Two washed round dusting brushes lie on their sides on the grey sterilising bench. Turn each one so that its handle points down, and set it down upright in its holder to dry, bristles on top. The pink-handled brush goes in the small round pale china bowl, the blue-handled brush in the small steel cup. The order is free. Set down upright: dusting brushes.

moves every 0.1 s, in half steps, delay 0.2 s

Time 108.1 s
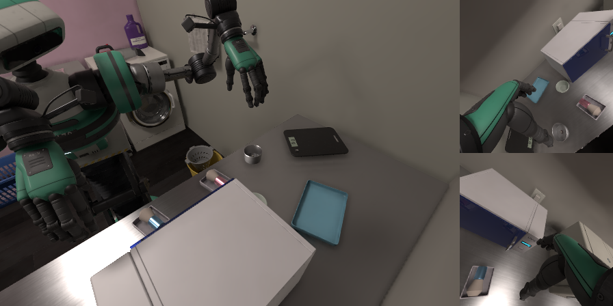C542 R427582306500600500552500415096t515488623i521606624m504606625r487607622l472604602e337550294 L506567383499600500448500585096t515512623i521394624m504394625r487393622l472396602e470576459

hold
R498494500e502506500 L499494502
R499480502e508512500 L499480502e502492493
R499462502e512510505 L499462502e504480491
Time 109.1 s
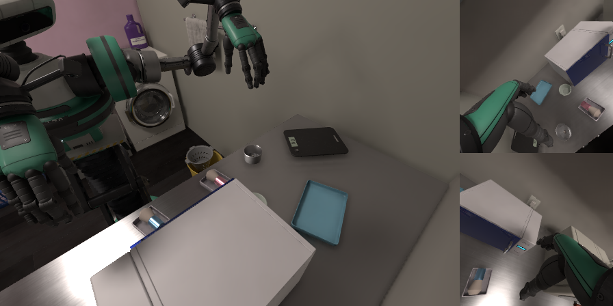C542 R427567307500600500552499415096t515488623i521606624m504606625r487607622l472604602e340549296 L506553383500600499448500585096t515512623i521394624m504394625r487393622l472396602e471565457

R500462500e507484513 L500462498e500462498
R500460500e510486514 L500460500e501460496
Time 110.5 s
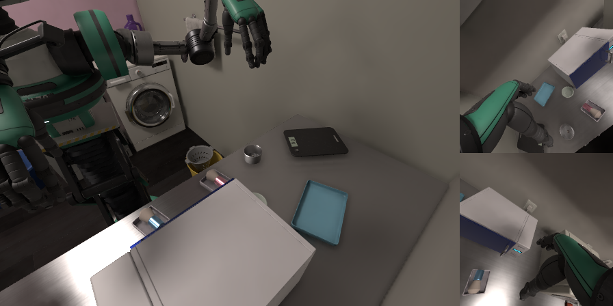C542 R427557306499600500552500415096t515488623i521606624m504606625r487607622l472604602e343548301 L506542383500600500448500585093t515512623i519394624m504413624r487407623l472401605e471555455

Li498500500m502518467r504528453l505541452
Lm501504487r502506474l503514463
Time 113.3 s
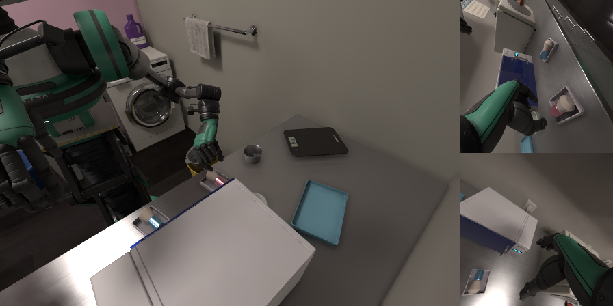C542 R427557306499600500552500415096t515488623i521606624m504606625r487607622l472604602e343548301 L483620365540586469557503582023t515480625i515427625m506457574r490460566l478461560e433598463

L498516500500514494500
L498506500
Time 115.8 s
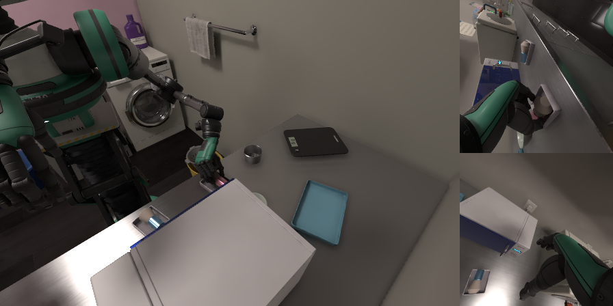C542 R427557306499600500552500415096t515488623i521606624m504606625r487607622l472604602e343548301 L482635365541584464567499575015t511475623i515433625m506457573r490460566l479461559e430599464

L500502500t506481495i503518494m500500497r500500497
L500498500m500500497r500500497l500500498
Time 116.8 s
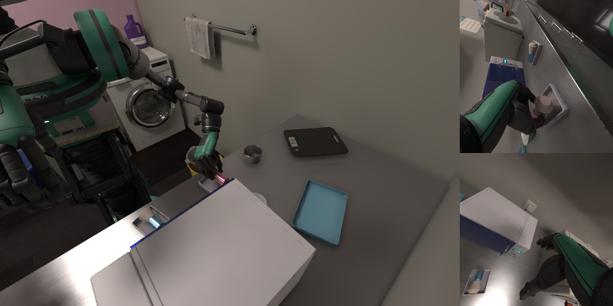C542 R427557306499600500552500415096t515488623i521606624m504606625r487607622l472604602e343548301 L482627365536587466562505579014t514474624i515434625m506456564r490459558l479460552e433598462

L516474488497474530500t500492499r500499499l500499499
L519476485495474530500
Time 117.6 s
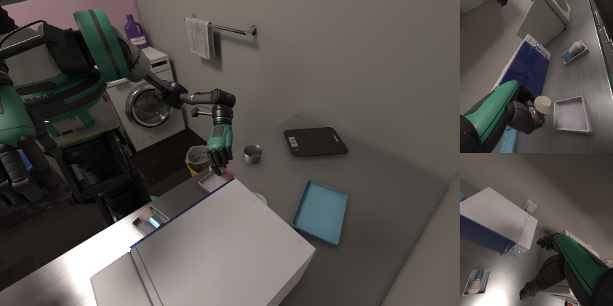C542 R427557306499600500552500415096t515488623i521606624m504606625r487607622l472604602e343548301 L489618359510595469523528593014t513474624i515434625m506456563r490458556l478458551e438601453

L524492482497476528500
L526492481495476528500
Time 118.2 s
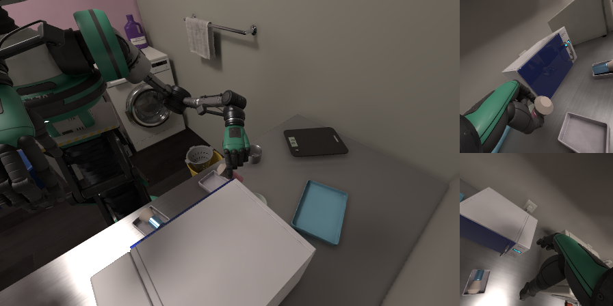C542 R427557306499600500552500415096t515488623i521606624m504606625r487607622l472604602e343548301 L496616353489593465487534593014t512474624i515434625m506455563r490457556l478458551e442602445

L527496483495474528500
L526498481497474528500t500492498i502508499
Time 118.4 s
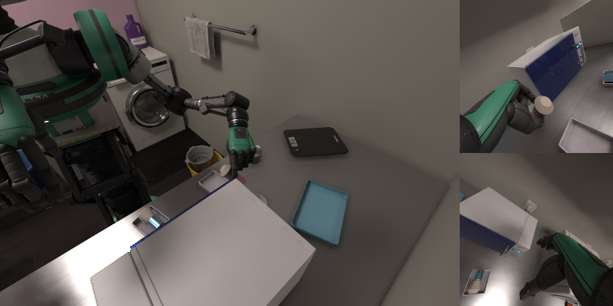C542 R427557306499600500552500415096t515488623i521606624m504606625r487607622l472604602e343548301 L499615351483591463476533591014t512474624i515434625m506455563r490457556l478458551e443603442

L524498482497474528500
L524498482495474528500
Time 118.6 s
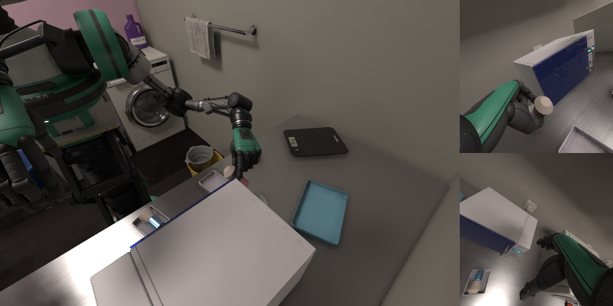C542 R427557306499600500552500415096t515488623i521606624m504606625r487607622l472604602e343548301 L501615349477588459464531588014t512474624i515434625m506455563r490457556l478458551e444603440

L524498482495476528500
L525500484497476528500
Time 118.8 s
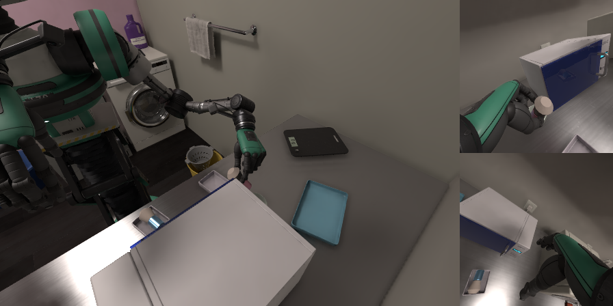C542 R427557306499600500552500415096t515488623i521606624m504606625r487607622l472604602e343548301 L504614347472585456453528584014t511474624i516434625m506455563r490457556l478458551e444603438

L525500484497474528500
L525502484497474528500
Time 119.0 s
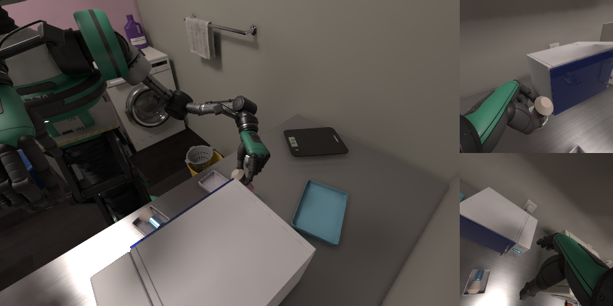C542 R427557306499600500552500415096t515488623i521606624m504606625r487607622l472604602e343548301 L506614344467581452443524579014t511474624i516434625m506455563r490457556l478458551e445603435

L524504482495476528500
L523508484495476528500
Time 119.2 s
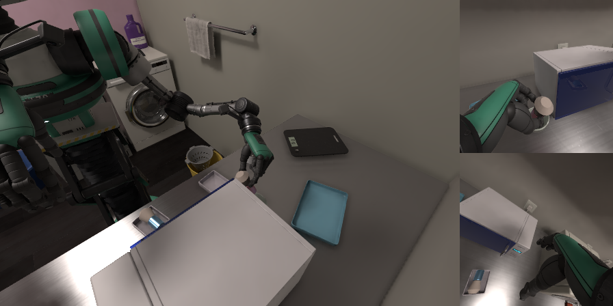C542 R427557306499600500552500415096t515488623i521606624m504606625r487607622l472604602e343548301 L509614342463576446432517571014t511474624i516434625m506455563r490457556l478458551e445603433

L519508487497474528500
L515510492497476528500
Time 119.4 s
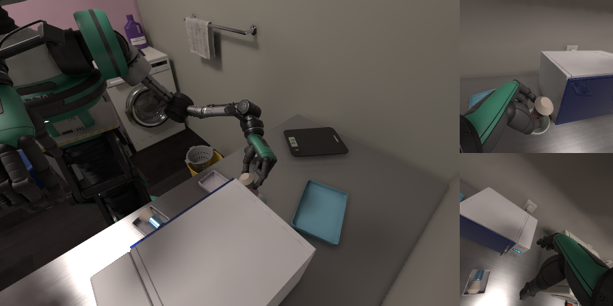C542 R427557306499600500552500415096t515488623i521606624m504606625r487607622l472604602e343548301 L511615340461572443426513567014t511474624i516434625m506455563r490457556l478458551e445603430

L507508496497482521500
L502508500499486513500
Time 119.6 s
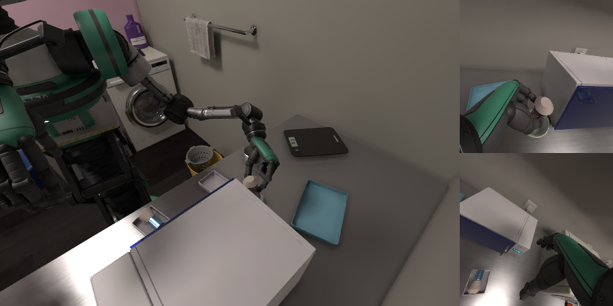C542 R427557306499600500552500415096t515488623i521606624m504606625r487607622l472604602e343548301 L513616339459567438420505559014t511474624i516434625m506455563r490457556l478458551e445604429

L500502500500492506500
hold
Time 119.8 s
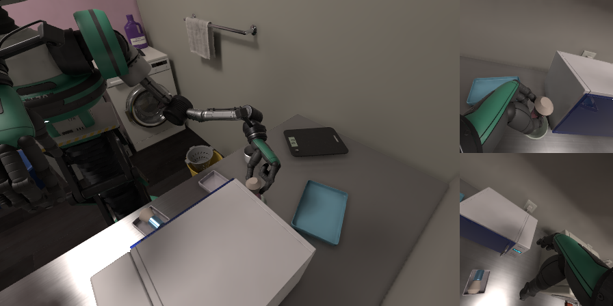C542 R427557306499600500552500415096t515488623i521606624m504606625r487607622l472604602e343548301 L513617338458564435416500554014t511474624i516434625m506455563r490457556l478458551e444604428

hold
Lt503492498
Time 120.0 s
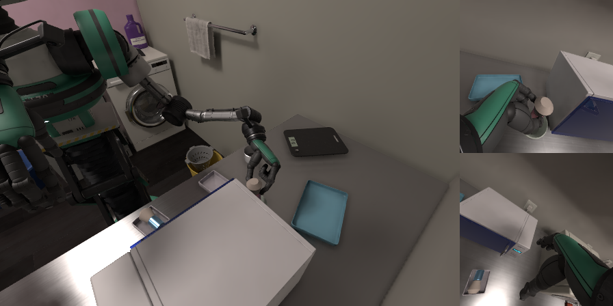C542 R427557306499600500552500415096t515488623i521606624m504606625r487607622l472604602e343548301 L513617338458563434415498552014t511474624i516434625m506455563r490457556l478458551e444604428

L500502500
L498508500
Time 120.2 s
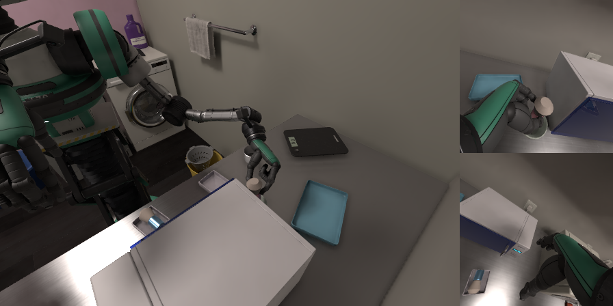C542 R427557306499600500552500415096t515488623i521606624m504606625r487607622l472604602e343548301 L513617338458563434415498552014t511474624i516434625m506455563r490457556l478458551e444604428

L498518499500500502500
L498530499501500504500
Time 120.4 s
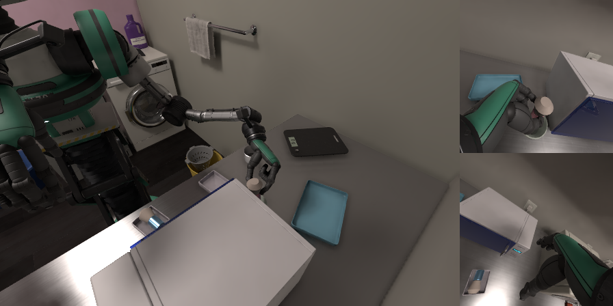C542 R427557306499600500552500415096t515488623i521606624m504606625r487607622l472604602e343548301 L513617338458563434415498552014t512474624i516434625m506455563r490457556l478458551e444605428

L500538498501500506500
L500538500501500506500
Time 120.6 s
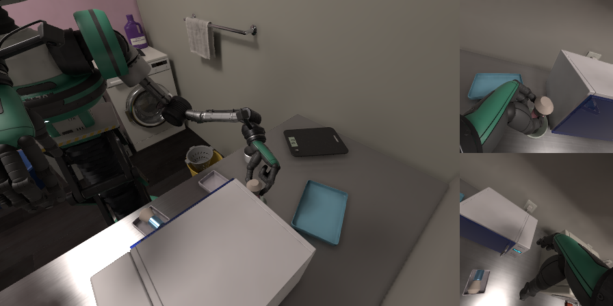C542 R427557306499600500552500415096t515488623i521606624m504606625r487607622l472604602e343548301 L513620338457562434415497552014t512474624i516434625m506455563r490457556l478458551e443605428

L502532500503500505500
L500526500503500505500
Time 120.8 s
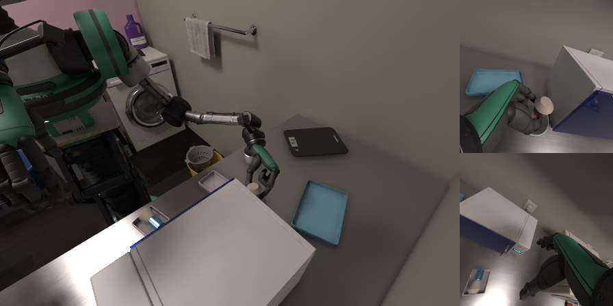C542 R427557306499600500552500415096t515488623i521606624m504606625r487607622l472604602e343548301 L513624338456562435415495552014t512474624i516434625m506455563r490457556l478458551e443605427

L500520502503500505500
L500514500501500504500
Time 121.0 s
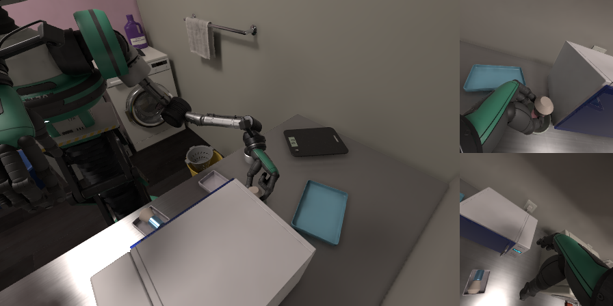C542 R427557306499600500552500415096t515488623i521606624m504606625r487607622l472604602e343548301 L513628338455562436415492552014t512474624i516434625m506455563r490457556l478458551e443605427

L500508500500500502500
hold
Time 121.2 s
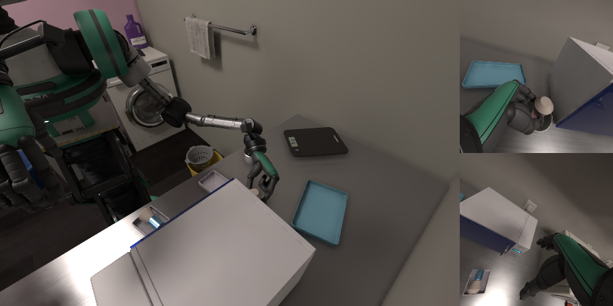C542 R427557306499600500552500415096t515488623i521606624m504606625r487607622l472604602e343548301 L513629338454561436415491552014t512474624i516434625m506455563r490457556l478458551e443605426

hold
Lt500496499i500504499
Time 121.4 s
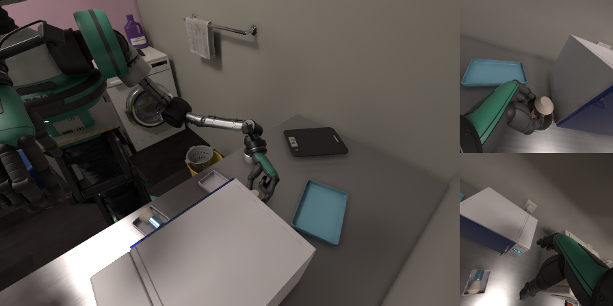C542 R427557306499600500552500415096t515488623i521606624m504606625r487607622l472604602e343548301 L513630338453561436415490552014t512474624i516434625m506455563r490457556l478458551e443605426

Lt499500500i499500500
Lt500501500i500499500
Lt500501500i500498500
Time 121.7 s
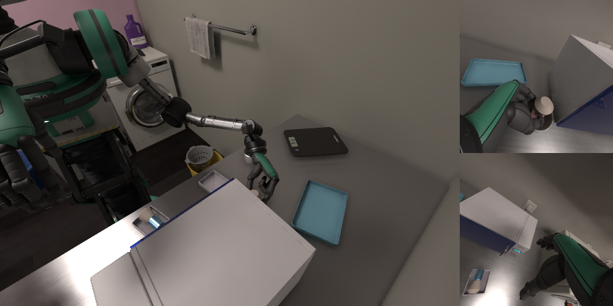C542 R427557306499600500552500415096t515488623i521606624m504606625r487607622l472604602e343548301 L513630338453561436415490552015t512474624i516434625m506455563r490457556l478458551e443605426

Lt500502500i500497500
Lt500502500i500497500
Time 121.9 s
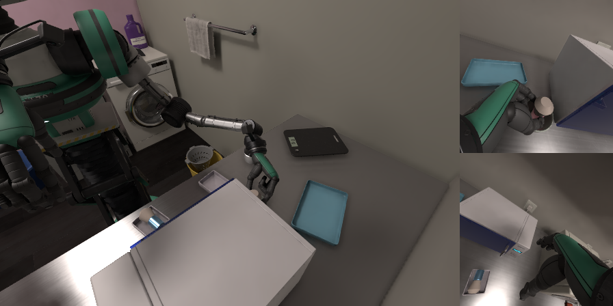C542 R427557306499600500552500415096t515488623i521606624m504606625r487607622l472604602e343548301 L513630338453561436415490552017t512476624i516433626m506455563r490457556l478458551e443605426

Lt502504500i500495500m500501504r500500503l500501503
Lm500502507r500501504
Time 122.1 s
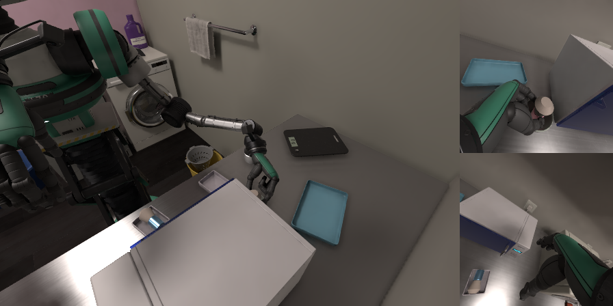C542 R427557306499600500552500415096t515488623i521606624m504606625r487607622l472604602e343548301 L513630338453561436415490552019t512476624i516431626m506455563r490457556l478458551e443605426

Lt502502500m500502508r501503505l501502506
Li499499500m500500506r500502505l501501503
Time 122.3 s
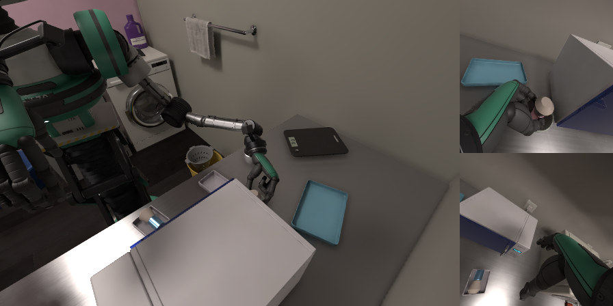C542 R427557306499600500552500415096t515488623i521606624m504606625r487607622l472604602e343548301 L513630338453561436415490552022t513479624i516428626m506455565r490458558l478459552e443605426

L502498501t501500500m500500504r500500504l500500503
L503494505r500499503l500500502
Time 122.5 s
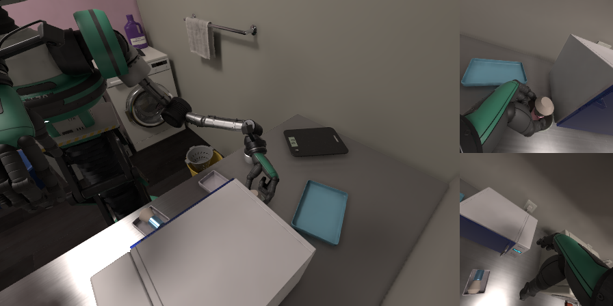C542 R427557306499600500552500415096t515488623i521606624m504606625r487607622l472604602e343548301 L513630338453561436415490552023t514480624i516427626m506457571r490460561l478460556e443605426

L507486511r500500502
L511478518m500500501r500500502l501500501
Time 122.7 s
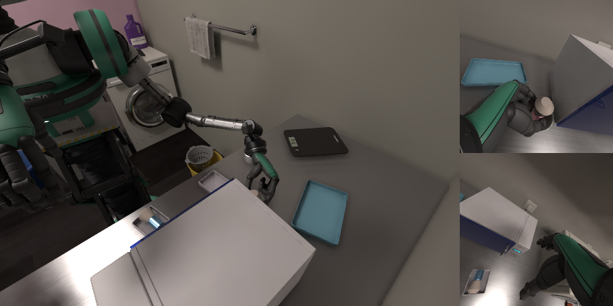C542 R427557306499600500552500415096t515488623i521606624m504606625r487607622l472604602e343548301 L513630338453561436415490552023t514480624i515427626m506457573r490459564l478460557e444605426

L516466523l501500501
L515452527500502498500r500500501
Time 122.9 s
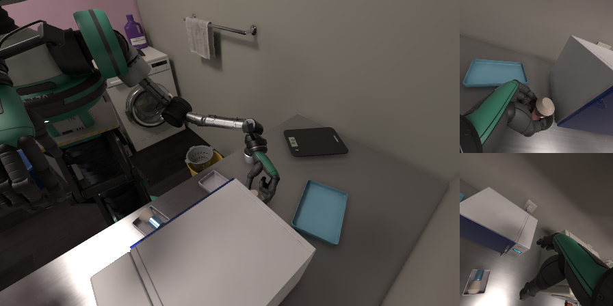C542 R427557306499600500552500415096t515488623i521606624m504606625r487607622l472604602e343548301 L514628340453561436415490552023t514480624i515427626m506457573r490459565l478460558e444604427

L511438528500506494500l500501501
L504428526502514485500
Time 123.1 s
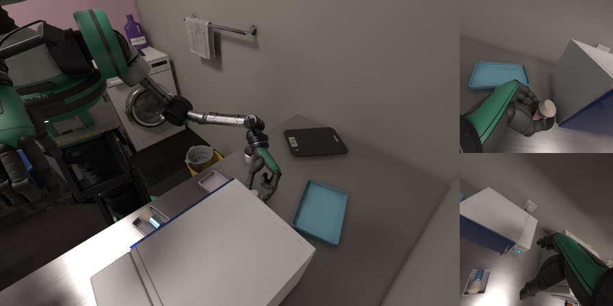C542 R427557306499600500552500415096t515488623i521606624m504606625r487607622l472604602e343548301 L516624342453561436415490552023t514480624i515427626m506457574r490459566l479460559e446603429

L495424522505520478500
L485422516504524474500e518486514
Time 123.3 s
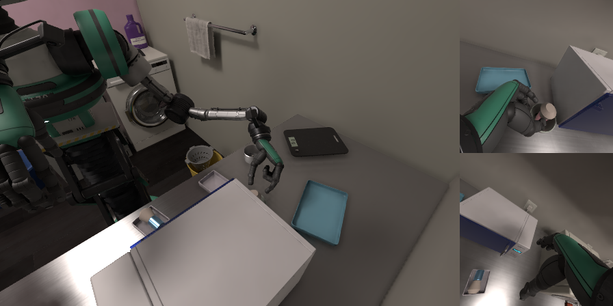C542 R427557306499600500552500415096t515488623i521606624m504606625r487607622l472604602e343548301 L517618345454563437417493555023t514480624i515427626m506457574r490459566l479461559e448601431

L474424511503524472500
L462426505503524470500
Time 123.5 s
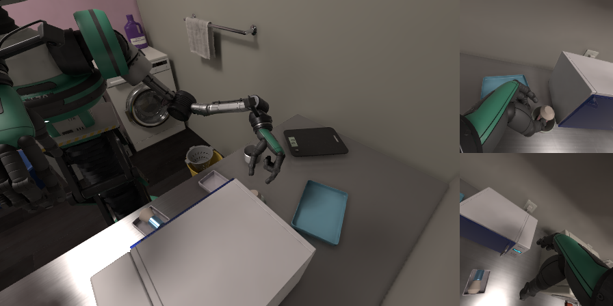C542 R427557306499600500552500415096t515488623i521606624m504606625r487607622l472604602e343548301 L516610348455568442421499561023t514480624i515427626m506457574r490460566l478461559e450600433

L451434500505526470500
L441442494505526470500
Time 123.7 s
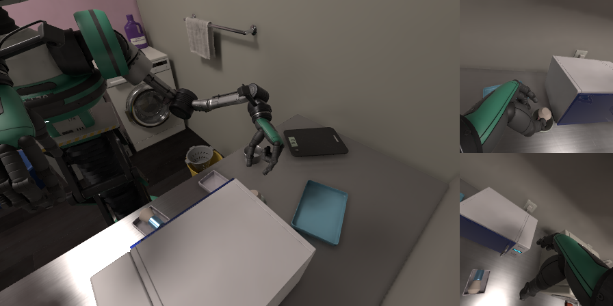C542 R427557306499600500552500415096t515488623i521606624m504606625r487607622l472604602e343548301 L513602349458573447426506567023t514480624i515427626m506457574r490460566l478461559e451599434

L431452488503526472500
L426462485503526472500
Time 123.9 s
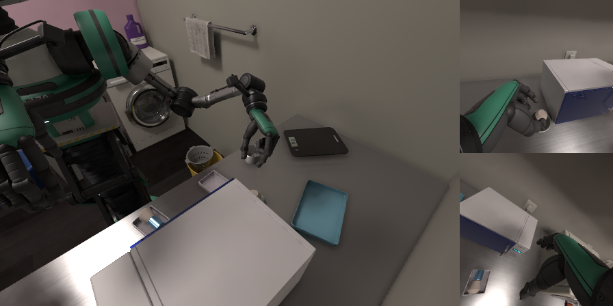C542 R427557306499600500552500415096t515488623i521606624m504606625r487607622l472604602e343548301 L508596349461579452434513574023t514480624i515427626m506457574r490460566l478461559e451598436

L423470482503526472500
L421480481503526472500
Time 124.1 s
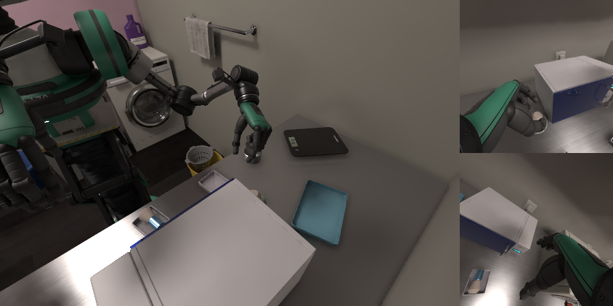C542 R427557306499600500552500415096t515488623i521606624m504606625r487607622l472604602e343548301 L501591348466583456443519580023t514480624i515427626m506457574r490460566l478461559e451598438

L420486479503526472500
L420494479505526472500
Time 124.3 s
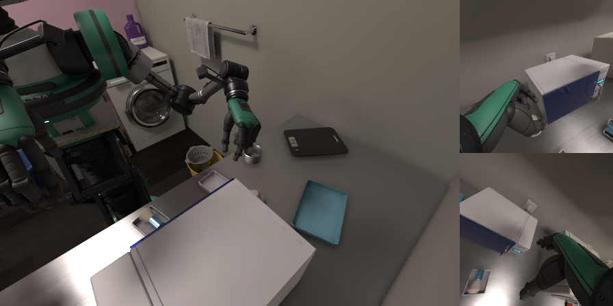C542 R427557306499600500552500415096t515488623i521606624m504606625r487607622l472604602e343548301 L493588346471587460453523585023t514480624i515427626m506457574r490460566l478461559e450598439

L420500477503524472500
L420506477503524470500
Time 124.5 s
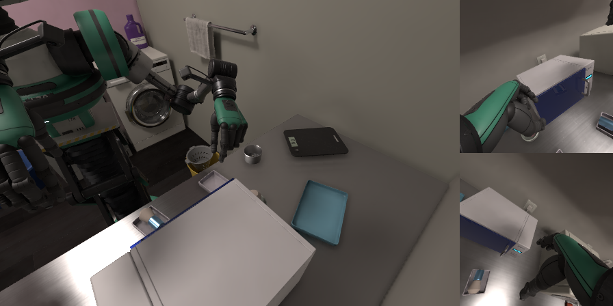C542 R427557306499600500552500415096t515488623i521606624m504606625r487607622l472604602e343548301 L485587344477590464463526589023t514480624i515427626m506457574r490460566l478461559e450598440

L420512477503526470500
L422518476503526472500
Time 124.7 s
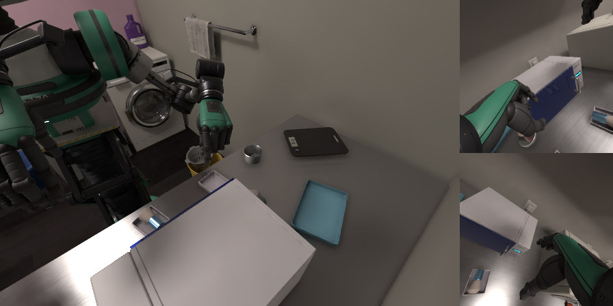C542 R427557306499600500552500415096t515488623i521606624m504606625r487607622l472604602e343548301 L477588341483593467474528592023t514480624i515427626m506457574r490460566l478461559e449599441

L424524476503526472500e494504500
L426528477503524472500
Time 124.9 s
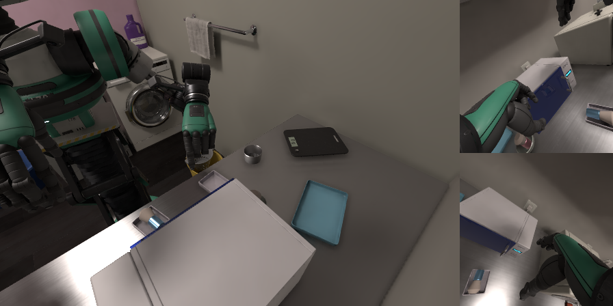C542 R427557306499600500552500415096t515488623i521606624m504606625r487607622l472604602e343548301 L469589339491595470486529595023t514480624i515427626m506457574r490460566l478461559e449599442

L428532477503524470500
L429538479505526470500
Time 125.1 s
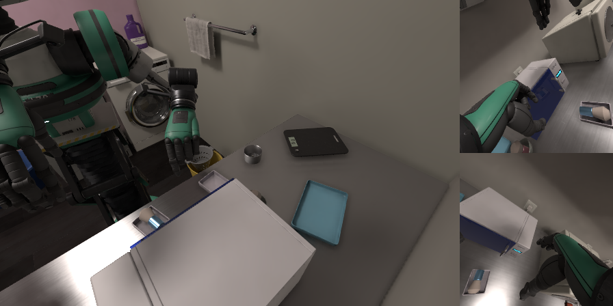C542 R427557306499600500552500415096t515488623i521606624m504606625r487607622l472604602e343548301 L461592337498596472498528596023t514480624i515427626m506457574r490460566l478461559e448599441

L433544480505526472500
L437548481503524472500
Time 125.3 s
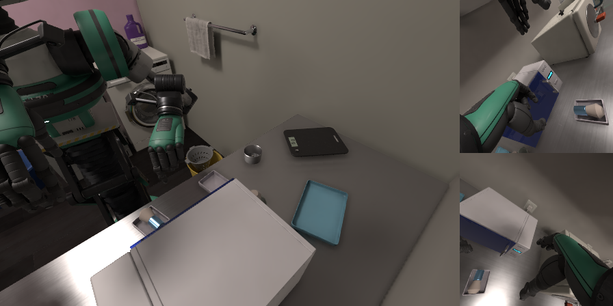C542 R427557306499600500552500415096t515488623i521606624m504606625r487607622l472604602e343548301 L454596334506596473509527596023t514480624i515427626m506457574r490460566l478461559e449599441

L442554482503524472500
L444560483503526470500
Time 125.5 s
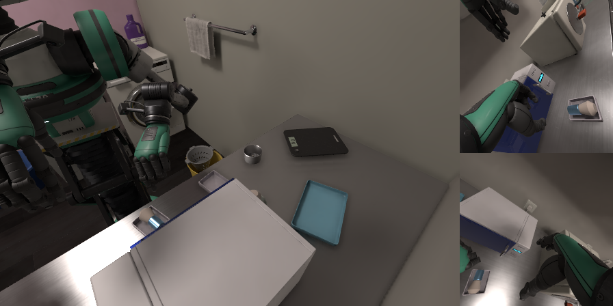C542 R427557306499600500552500415096t515488623i521606624m504606625r487607622l472604602e343548301 L448600332514596474521523595023t514480624i515427626m506457574r490460566l478461559e449599441

L453564485503526470500
L462568489503524472500
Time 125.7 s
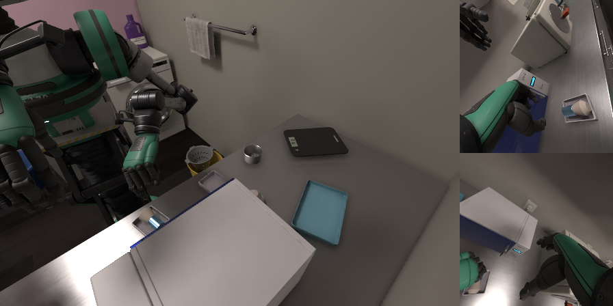C542 R427557306499600500552500415096t515488623i521606624m504606625r487607622l472604602e343548301 L442606330521594474531519593023t514480624i515427626m506457574r490460566l478461559e448600441

L473566492503524472500
L481558497503524472500
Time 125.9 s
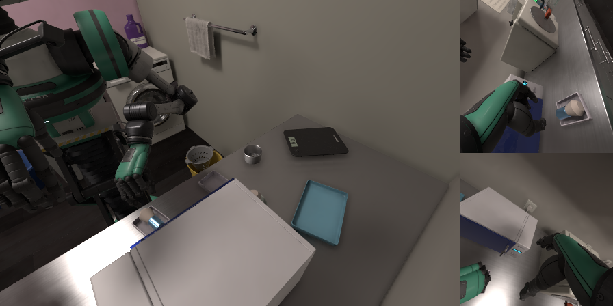C542 R427557306499600500552500415096t515488623i521606624m504606625r487607622l472604602e343548301 L438613329529592472542514590023t514480624i515427626m506457574r490460566l478461559e448600441

L490544500504522474500e501498504
L496528501502516483500
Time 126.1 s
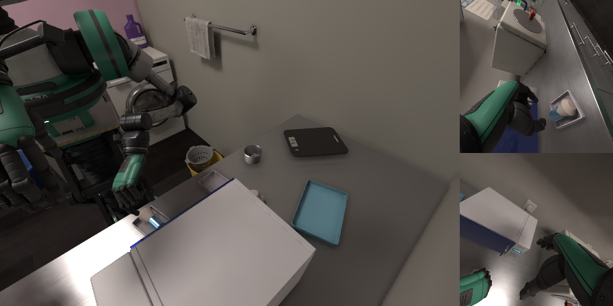C542 R427557306499600500552500415096t515488623i521606624m504606625r487607622l472604602e343548301 L435620328536589471550508586023t514480624i515427626m506457574r490460566l478461559e448600441

L498514500501510489500
hold
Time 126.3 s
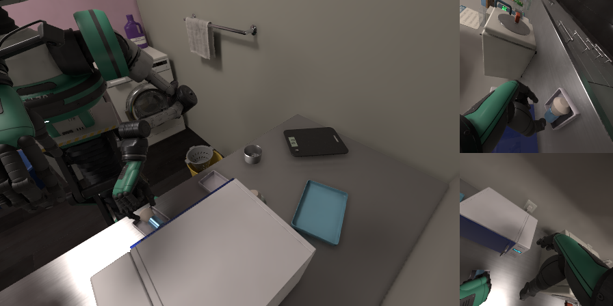C542 R427557306499600500552500415096t515488623i521606624m504606625r487607622l472604602e343548301 L435624328541586469557502582023t514480624i515427626m506457574r490460566l478461559e448600442

hold
L500500500
